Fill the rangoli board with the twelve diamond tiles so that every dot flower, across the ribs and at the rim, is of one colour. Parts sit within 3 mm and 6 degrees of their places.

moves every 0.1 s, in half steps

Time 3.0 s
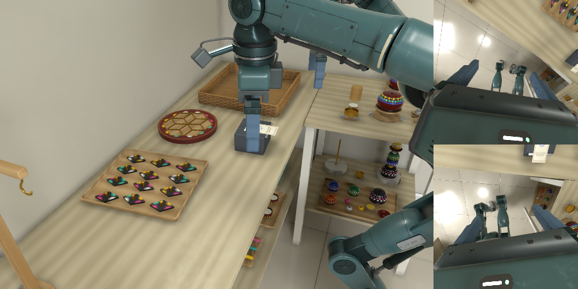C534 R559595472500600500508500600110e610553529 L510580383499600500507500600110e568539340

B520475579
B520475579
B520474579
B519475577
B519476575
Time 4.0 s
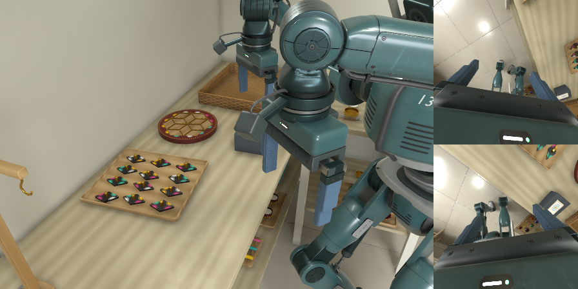C534 R518595444500600500456500590110e531553518 L521580342499600500456500590110e593539335

B508489534
B506492525
B504495516
hold
B500499501
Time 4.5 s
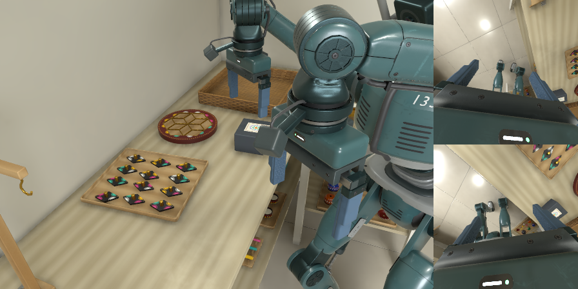C534 R514595439500600500450500587110e520553513 L523580337499600500450500587110e597539335

B500499501
B500499504
B501498506
B502497507
B502497508
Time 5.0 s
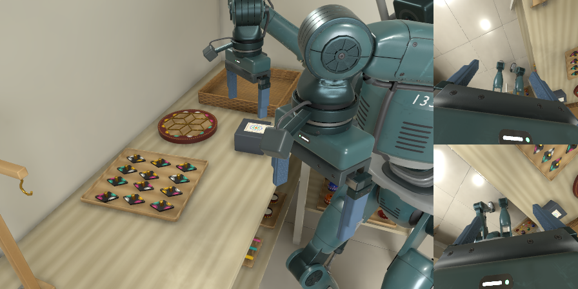C534 R513595438499600500449500586110e518553512 L524580336499600500448500586110e598539336

B502497509
B503497511
B503496512
B503495513
B503495514
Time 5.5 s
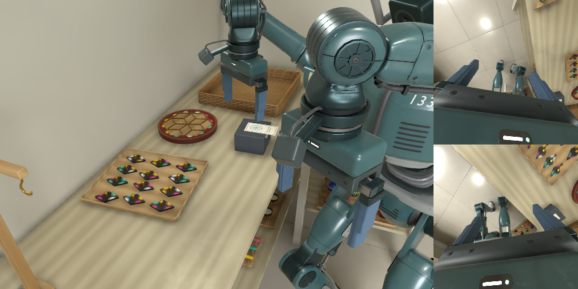C534 R510595434499600500445500584110e512553509 L527580333499600500444500583110e600539336

B503495515
B504495515
B504495516
B504494517
B504494517
